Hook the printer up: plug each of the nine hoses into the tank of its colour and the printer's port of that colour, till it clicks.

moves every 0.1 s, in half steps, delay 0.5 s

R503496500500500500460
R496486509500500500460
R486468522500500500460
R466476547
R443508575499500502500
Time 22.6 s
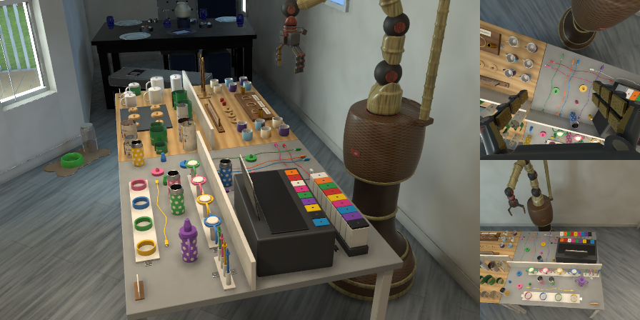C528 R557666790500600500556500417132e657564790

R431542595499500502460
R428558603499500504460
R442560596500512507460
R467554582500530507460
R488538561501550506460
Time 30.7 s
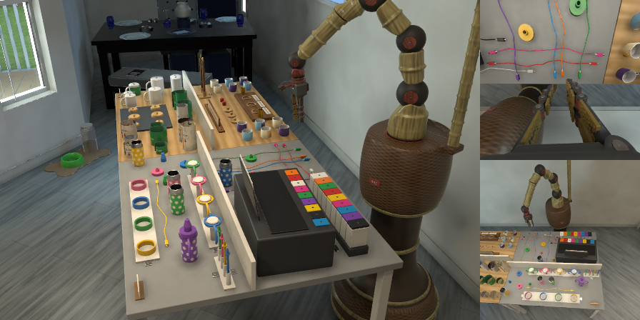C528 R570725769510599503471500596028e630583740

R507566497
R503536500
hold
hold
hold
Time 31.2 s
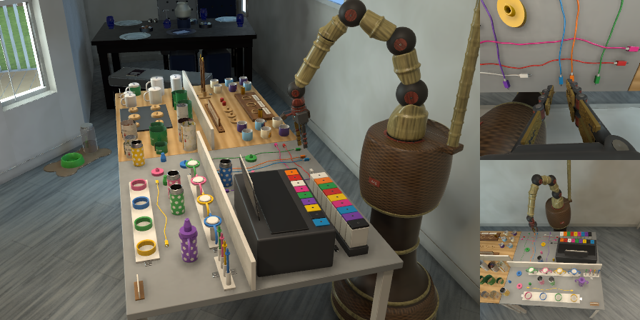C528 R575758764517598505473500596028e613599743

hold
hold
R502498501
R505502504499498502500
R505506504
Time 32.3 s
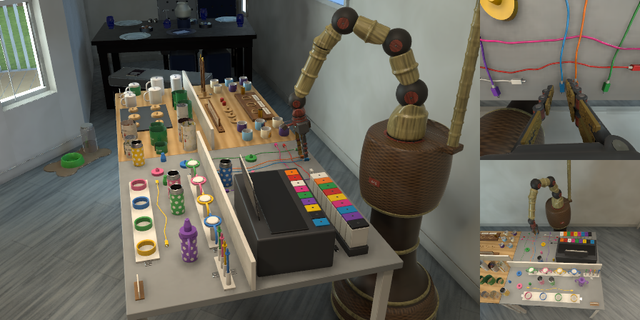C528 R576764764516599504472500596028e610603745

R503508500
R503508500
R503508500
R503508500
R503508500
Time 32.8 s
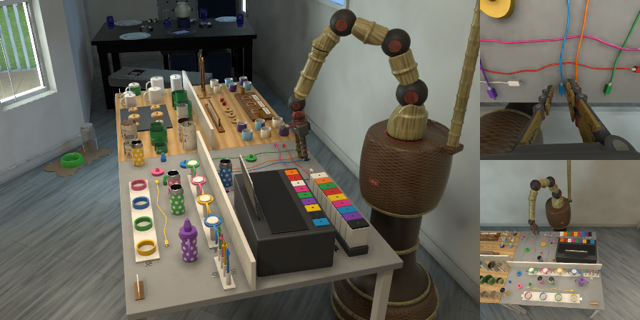C528 R576767764517598505471500596028e609605745

R503506500
R503506500
R501508498
R501508498
R503496500
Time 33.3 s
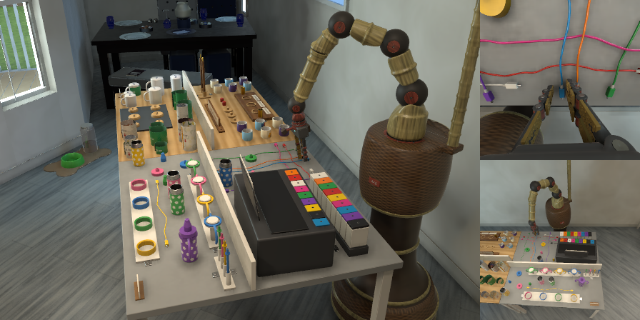C528 R576770764517598505471500596028e607607746

hold
hold
hold
hold
hold
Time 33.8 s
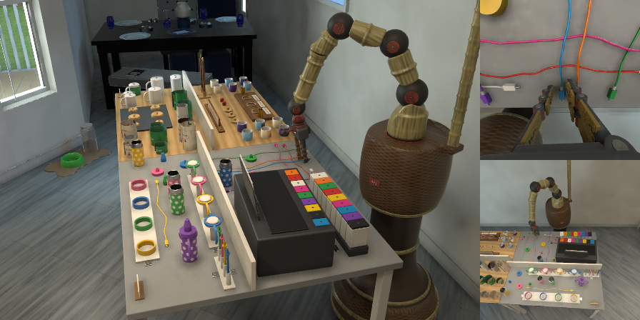C528 R576771764516599505471500596028e607608746

R501498498500500500472
hold
hold
hold
hold
hold
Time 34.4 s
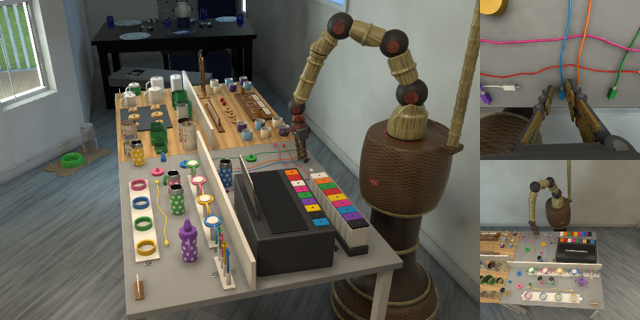C528 R576771764517598505471500596028e607608746

hold
hold
R503496500
hold
hold
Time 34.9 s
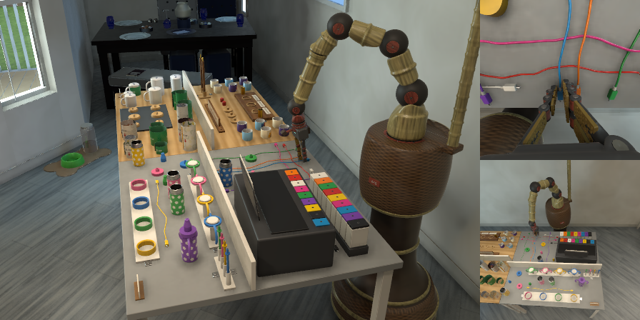C528 R576771764517598505471500596012e606608746

hold
hold
hold
hold
R503498500
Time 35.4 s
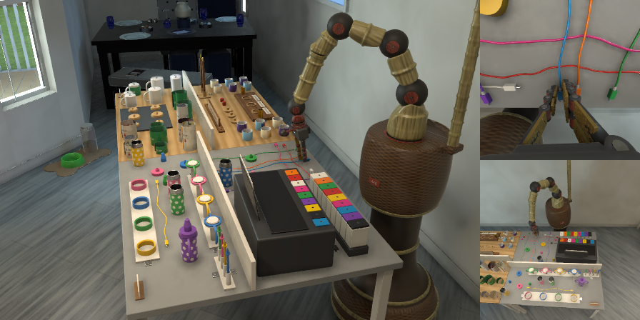C528 R576771764517598505471500596011e606608746

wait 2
R503484500
R503470500
R503448500
R503430500
R503414500
R503408500500496500500
R501410498500486500500
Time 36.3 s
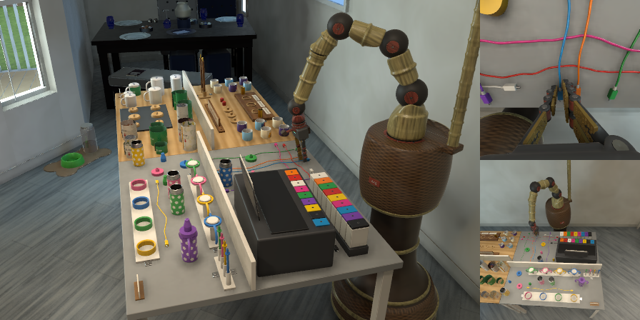C528 R576770764517598505471500596011e608606746

R498412499500474500500
R492420497500460497500
R488428496500448497500
R482438497501436498500
R478444496500428500500
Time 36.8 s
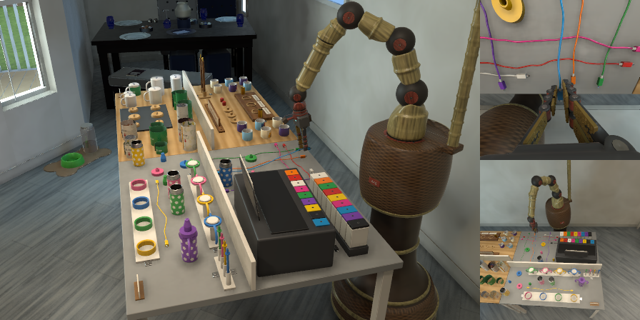C528 R576751764516599506469500595011e619592741

R472450497500422500500
R468454496500418500500
R462460497500414500500
R458462497500414500500
R454464496500416500500
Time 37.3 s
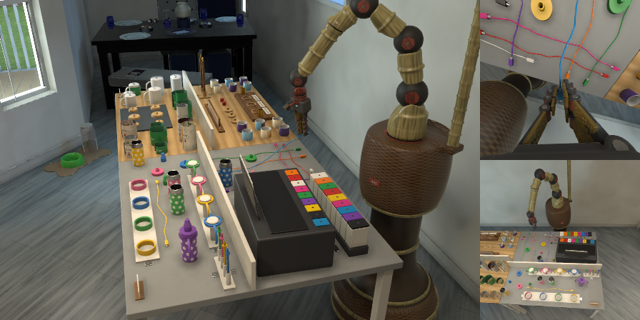C528 R573733763512598512432499573011e629583735

R449468495500418500500
R445468494500418500500
R443470490500418500500
R437470489500416500500
R435472485498416499500
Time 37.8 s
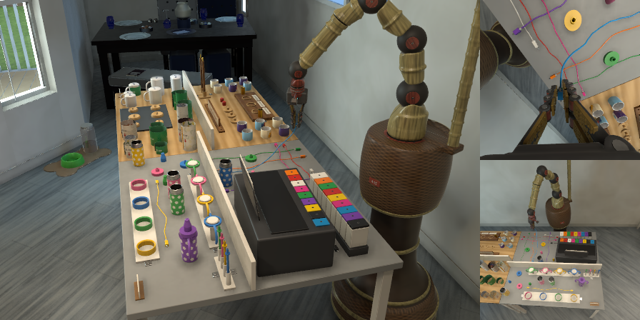C528 R563723762501598518400500508011e633579732

R434474482497418498500
R433472481495418496500
R433474476496418495500
R433474473496418492500
R434474469498418489500
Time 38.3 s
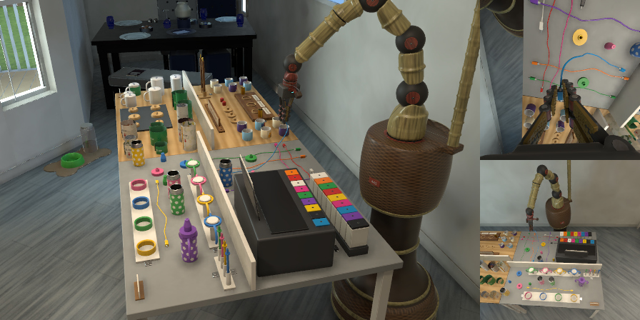C528 R545715760489598513426501433011e631579732

R436474466498418486500
R440474464500418483500
R444474462504420481500
R447474461509420481500
R452474460510420483500
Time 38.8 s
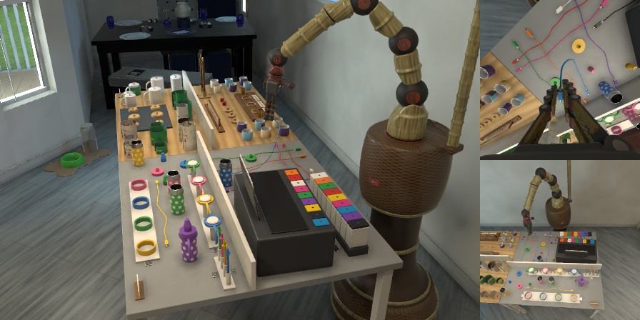C528 R529709754489599503481501402011e621583733

R459474461513420482500
R464472461516420485500
R470472463519420487500
R477472471520426490500
R489480482514452495500
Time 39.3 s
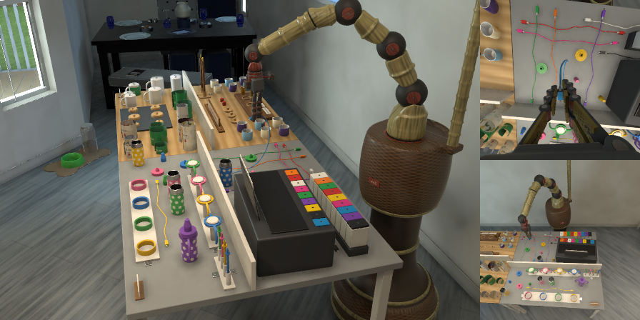C528 R513704744505600504551501414011e605593728

hold
R503496502500498500500
hold
hold
hold
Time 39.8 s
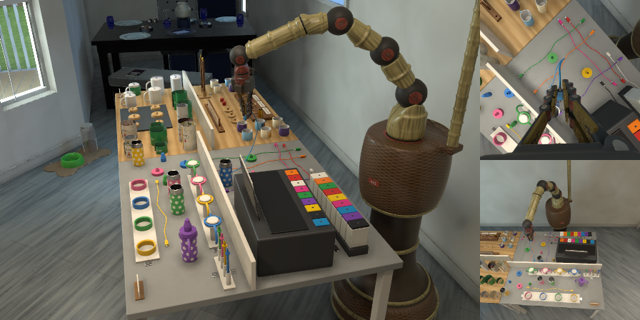C528 R505697735508597525595501467011e600597719

hold
R505496496
R505496496
hold
hold
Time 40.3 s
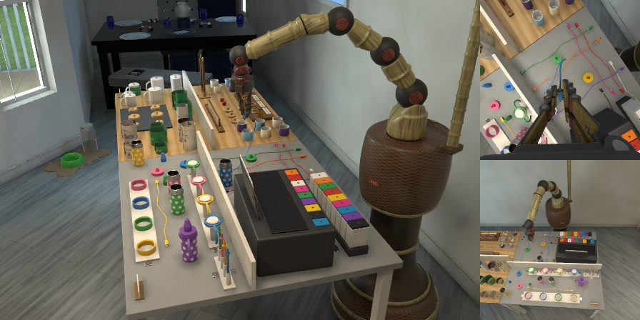C528 R504697735508597525595501468011e600597719

hold
R499484492508468499500
R492474484518436496500
R491464479524420498500
R495462484526420502500
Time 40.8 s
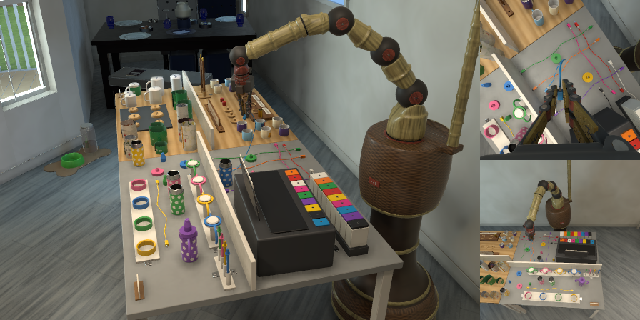C528 R505697735508597525595501468011e600597719

R496460492525420506500
R498460499521420508500
R498458503521420512500
R496456505519422514500
R495454506520426517500
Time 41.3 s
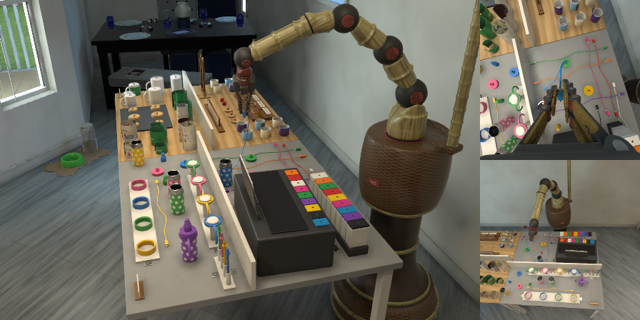C528 R502692731493592539598501517011e607591713

R491452509518430520500
R487450511515438523500
R486442509513448527500
R485436507513462529500
R484430501511474533500
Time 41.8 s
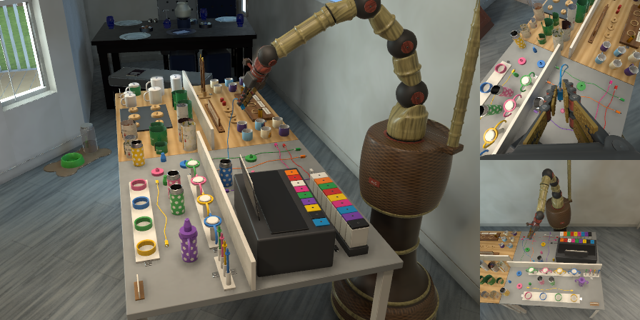C528 R501682732455580538564500576011e626578714

R485426497510484534500
R486420495510492534500
R492410494511498540500
R494398491511498543500e552548496
R505384486511498543500
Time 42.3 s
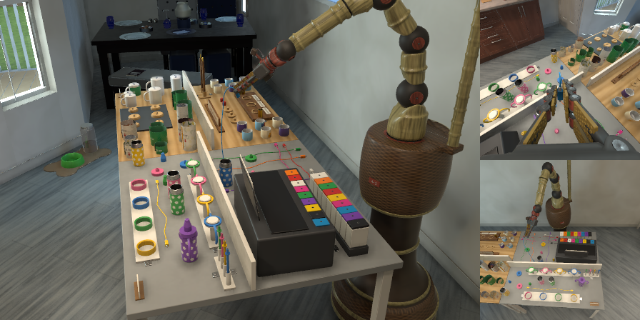C528 R496666734422559521526500596011e641574719

R512370479511496540500
R523370472508496530500
R533374465504496518500
R539380457501494508500
R545390449500492503500
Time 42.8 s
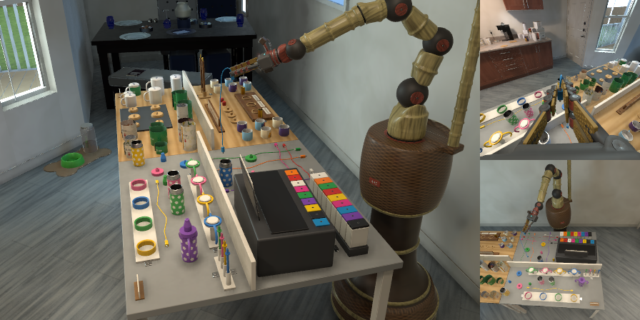C528 R494645732408532523524499597011e656586718

R552398439500490500500
R558404431500488500500
R565414421500486500500
R571424413500484500500
R575436404501482498500
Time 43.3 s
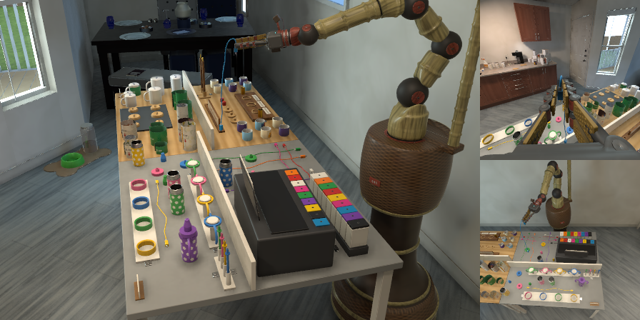C528 R502615723403517519519499598011e671581718

R576446395501480498500
R573458392500480500500
R569470395498478499500
R560486400498478499500
R553500407500480500500
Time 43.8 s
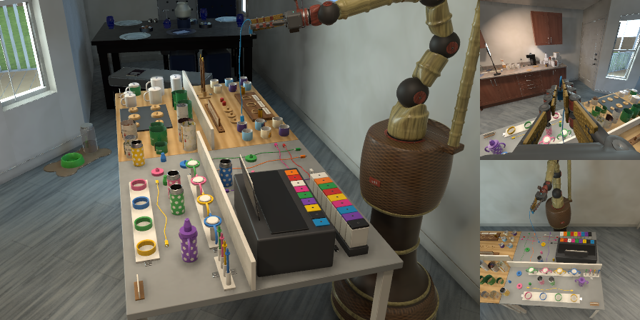C528 R519594702402516508508499600011e688570720

R541520416500482500500
R531536424501482498500
R522552432501484498500
R516560440500486500500
R509566450498490499500
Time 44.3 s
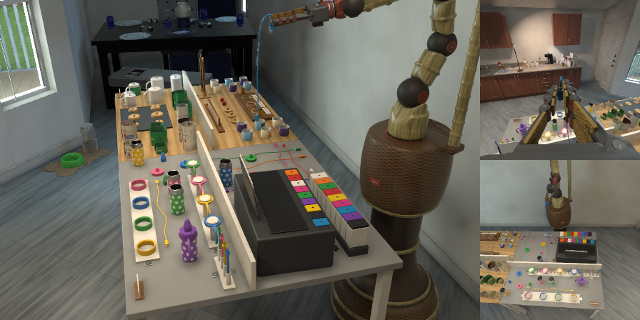C528 R536588676402516491491499600011e698568727

R504568461498492499500
R498570472500494500500
R494570481500494500500
R493566490
R490562497
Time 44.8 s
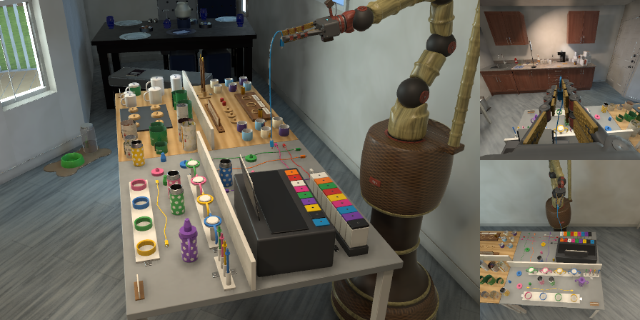C528 R541602658404517480479499598011e695573728

R490552500
R492540501
R496528502
R498518503
R500506503
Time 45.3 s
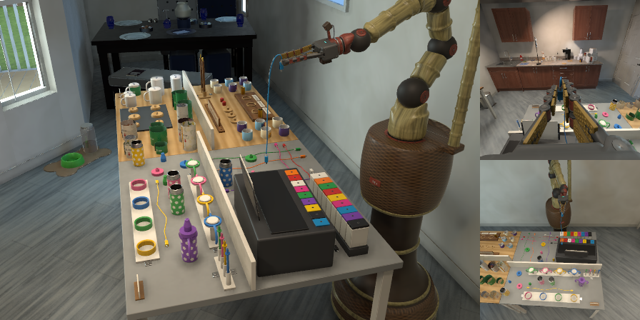C528 R540620653404517476476499597011e690580725

R500500503
hold
hold
hold
hold
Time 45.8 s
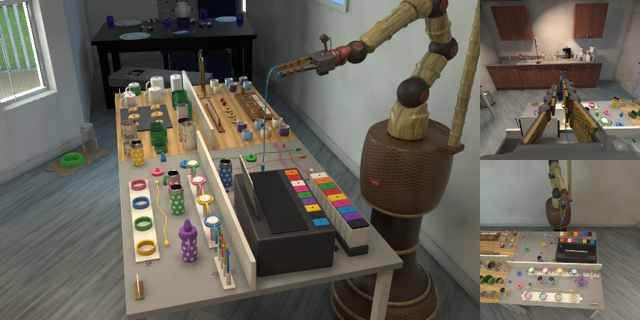C528 R538627652404517476476499597011e688583723

R501498506
R500498507
R499498509
hold
hold
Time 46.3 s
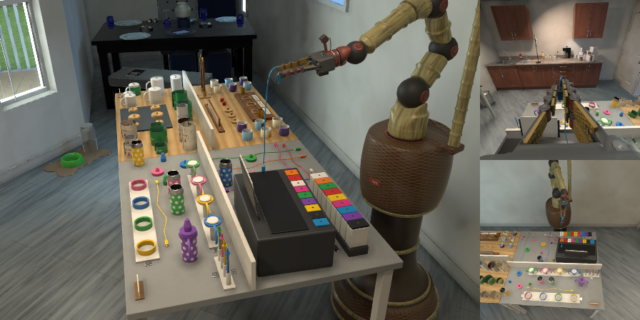C528 R538627652404517476476499597011e688583723

hold
hold
hold
R520512482
R541530461
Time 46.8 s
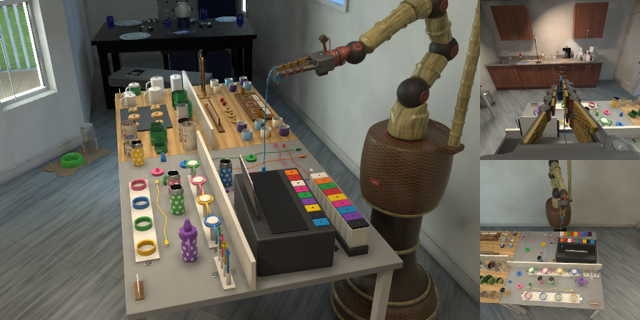C528 R538627653404517476476499597011e688584723

R560544445
R567548438
R575550438
R578552440500500500500
R580550444
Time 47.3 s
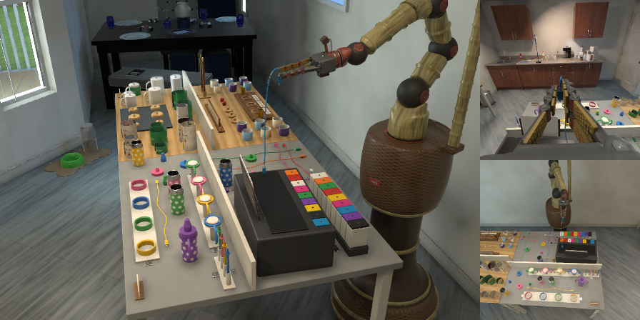C528 R543632648404517477476499597011e688583723

R582550448
R580554454
R578562458
R571572460
R566578464
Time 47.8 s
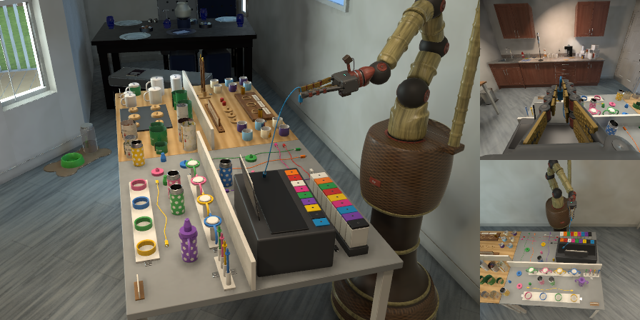C528 R561644633404517477477499597011e684584723

R561584467
R557586470
R553590472
R548596475
R542598479
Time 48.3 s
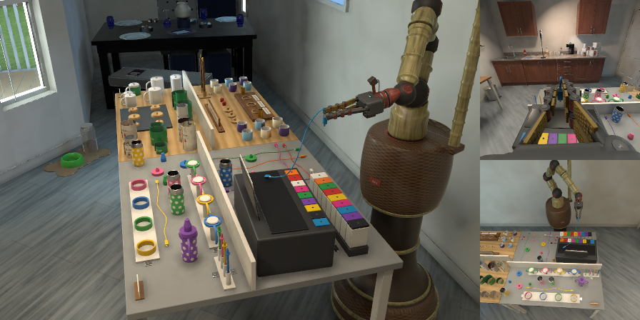C528 R580661622404517477477499597011e680587715

R536600481
R529602487
R523606492
R516606495
R510602497e489564423
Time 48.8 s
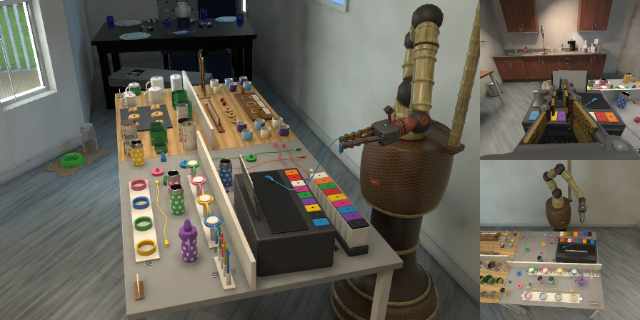C528 R593686614404517477477499597011e676596698

R504600501e487560416
R502596504e486556418
R502580504e486552431
R500560503e490542443
R502534504e491524464
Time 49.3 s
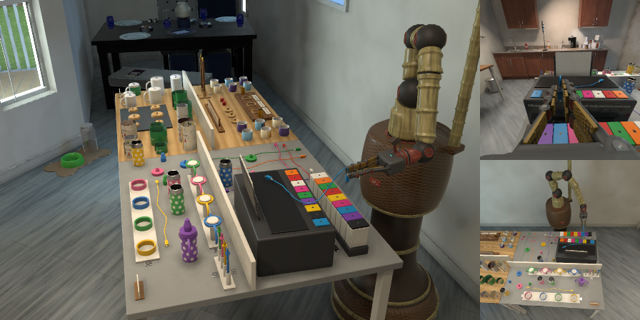C528 R599713611404517477477499597011e674611678

hold
hold
hold
hold
R499496502
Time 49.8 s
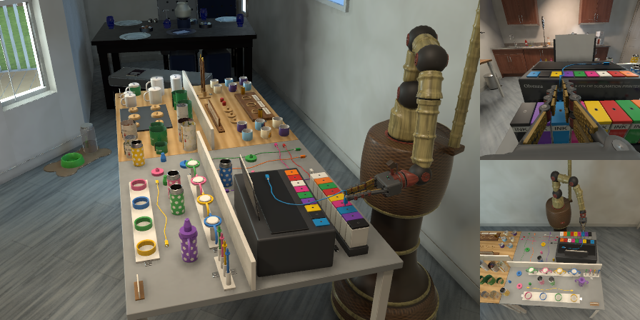C528 R599733611404517477476499597011e671622663

R497496500
hold
R499496502
hold
hold
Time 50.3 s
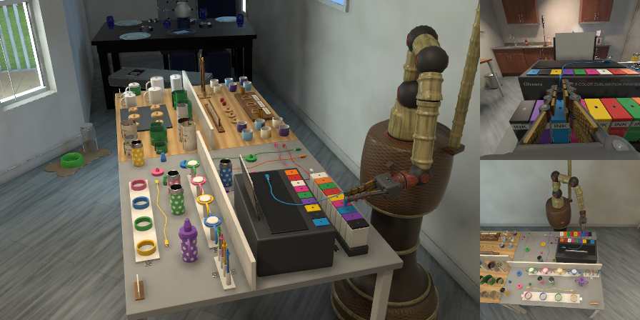C528 R599732611404517477476499597011e671622662

R502498504
R506498505
R509500504
R509500504
R509502504
R508502506
R508502506
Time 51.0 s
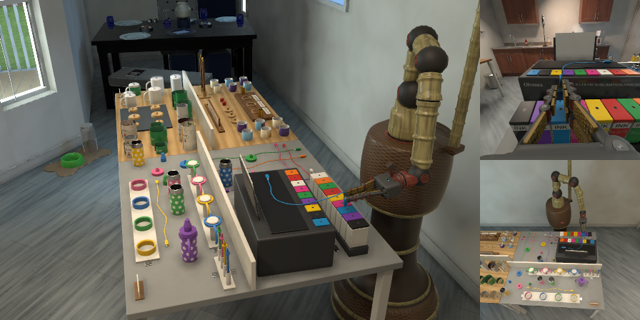C528 R599732611404517477476499597011e671622662

R505504504
R502506504
R500506503
R500506503
R500508503
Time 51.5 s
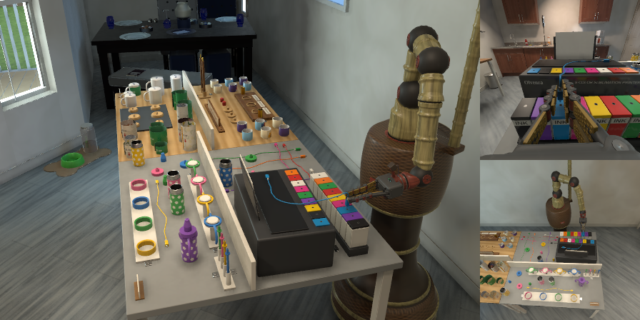C528 R601734612404517477476499597011e672623662

R499510502500500497500
R498512503
R498514503501498496500
R498518503501498496500
R498522503
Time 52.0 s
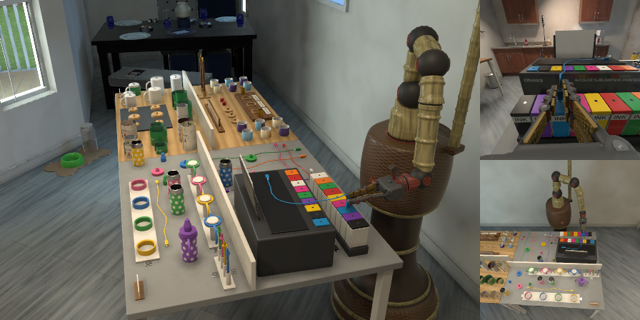C528 R601736612404517477477499597011e672625660

R498524503
R498528503
R498532503
R498534503
R496500499501500498500
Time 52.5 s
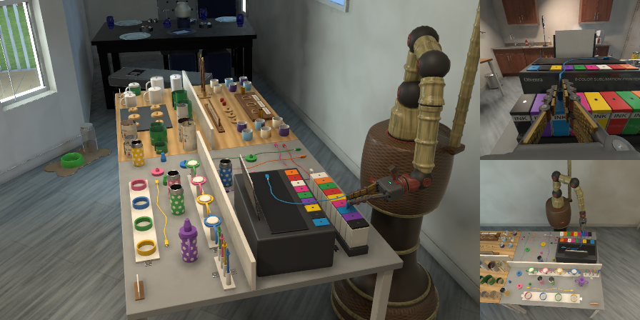C528 R601737612404516477476499597011e672626660

hold
hold
R497492500
hold
hold
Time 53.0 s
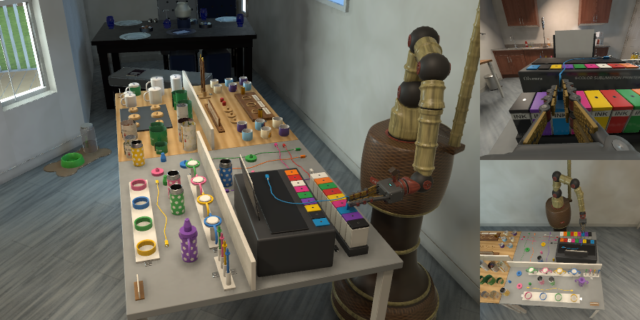C528 R601738612404515477477499597011e672628658

R500496503500500500500
hold
hold
hold
R500496503499500502513
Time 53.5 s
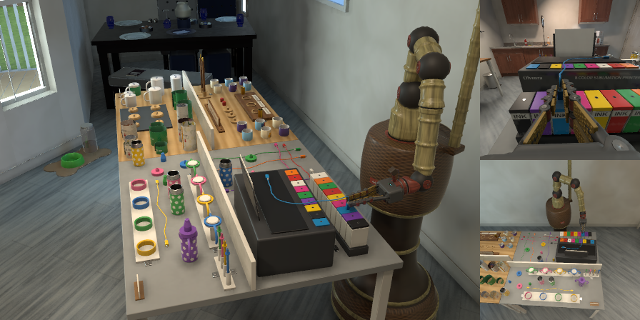C528 R601738612404516478477498597011e672627659

hold
hold
R500496503500500500500
hold
hold
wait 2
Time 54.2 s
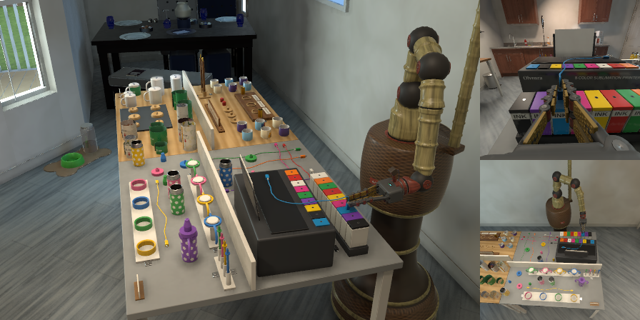C528 R601738612404516478477498597012e672627659

hold
hold
R502496504499500502500
R504498505496500502500
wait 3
R517470507500500500504
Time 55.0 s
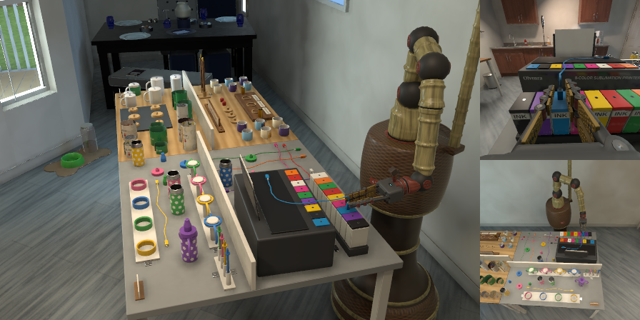C528 R601738612404516478477498597024e672627659

R533442509501500498500
R537410507502510494500
R524396505502524487500
R506402499500542480500
R491422499500556476500
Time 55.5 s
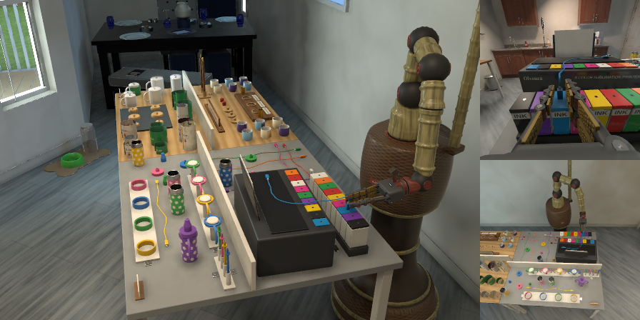C528 R603737612404515477477499597024e673626660

R480444498499564474500
R474458501494568474500
R468468506492570477500
R466472510490568480500
R463478513489568482500
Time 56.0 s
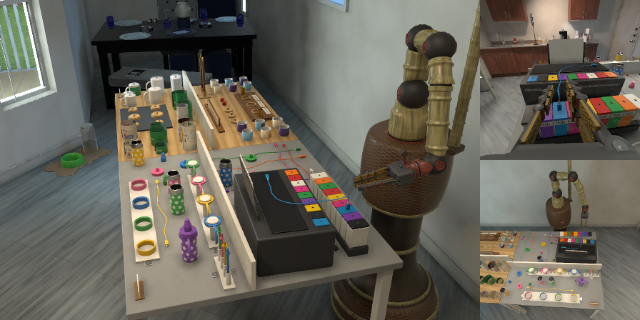C528 R608717613403526497496500600028e677607667

R462480512486568482500
R461484513483568485500
R459488515482566487500
R460490518481566489500
R459488519479566492500
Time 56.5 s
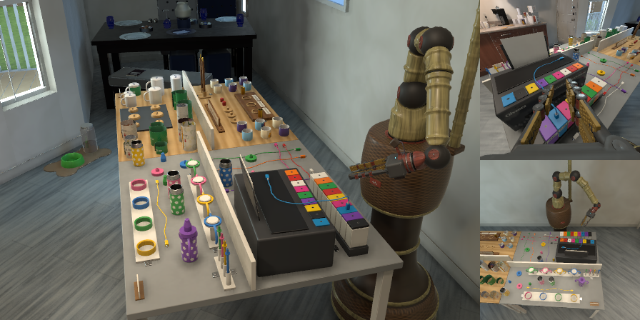C528 R600708613425546547553500585028e666605656

R459490519479566495500
R459492522478566496500
R459494522478566499500
R461494523477566501500
R464496523478566504500
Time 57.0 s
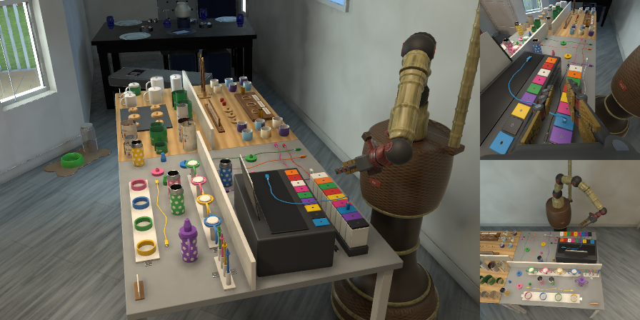C528 R590705616469563571592500540028e648610651

R462496525478566506500
R462496525480566508500
R464496526480566510500
R467498525482568514500
R470498525484568515500
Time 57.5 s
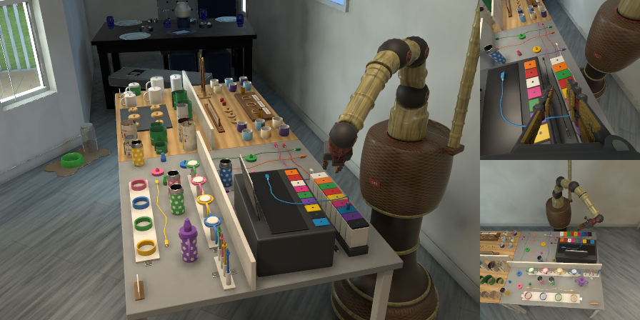C528 R578705621515578561597500476028e630612656

R470498525485566517500
R470496525487566518500
R470498525489566519500
R471498523492566521500
R471498523495566521500
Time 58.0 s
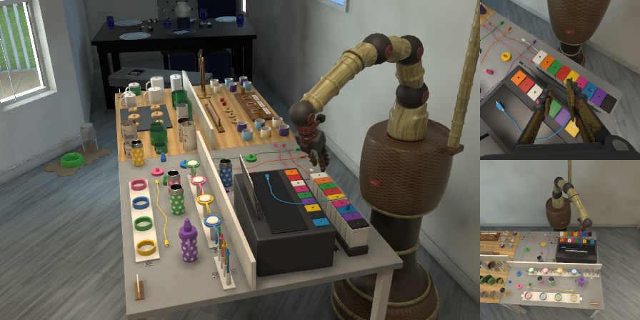C528 R568705626535588531566500425029e621609670

R472496522498566520500
R473498520499566522500
R473498520504566522500
R474498518506566522500
R473498517508568520500
